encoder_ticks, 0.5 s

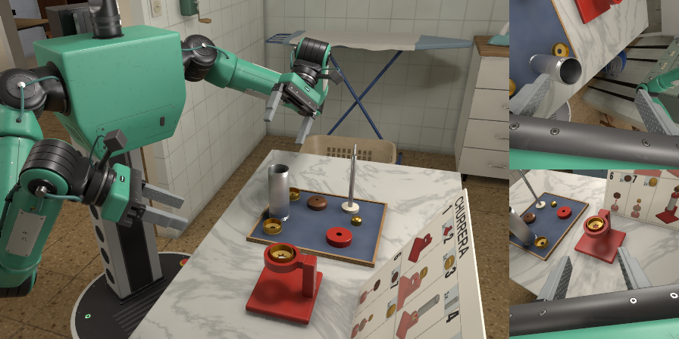R joints 38 25 -6 112 72 -91 159, 613 -176 233, 41 75 -53, 88 -48 0, 59. L joints 43 53 -21 124 -83 83 51, 498 203 239, 21 -69 -69, -16 -72 67, 110. Torso joints 572. Base. Camera 1165 -476 633, -67 58 -47, 67 74 -3
2475,2333,1979,3328,2869,1015,3853,59,2534,2653,1814,3463,1098,2994,2631,110,572,0,0,2048

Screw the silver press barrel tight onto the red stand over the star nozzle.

2474,2333,1980,3329,2870,1016,3853,59,2751,2599,1557,3411,1088,3100,2880,110,573,0,0,2048
